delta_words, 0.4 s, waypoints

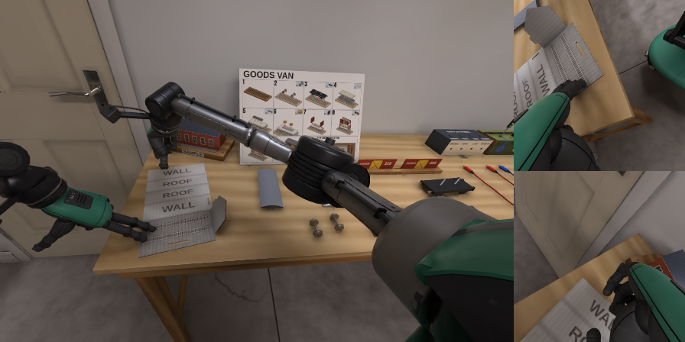R -246 379 479, -1 98 -17, -53 14 84, 29, tips 16 16 107, 16 77 107, 6 44 74, -10 40 66, -21 39 59. L -318 420 249, -29 95 -9, -90 -31 -32, 96, tips 17 30 115, 27 -144 97, 4 -161 92, -8 -30 78, -19 -32 73. Base. Camera 435, 4 63 78, 100 -7 0

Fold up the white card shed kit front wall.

R left 30 down 44 away 27 tipaway 1 cw 15 tipleft 2t500499499i500500500m500500500r500500500l501500500 L left 6 down 12 near 3 tipnear 2 tipleft 4t500500500i498510510m499510513r499500501l502500500 B500500500
